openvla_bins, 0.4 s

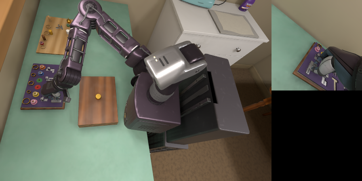R -375 35 628, -22 47 85, -97 -5 -22, 1, tips 12 29 105, 13 48 105, 5 37 60, -8 34 53, -18 33 48. Base. Camera 1490, 23 -44 -87

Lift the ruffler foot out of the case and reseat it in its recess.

127 130 131 128 128 128 0 128 128 128 128 128 128 128 128 128 128 128 128 128 128 128 128 128 128
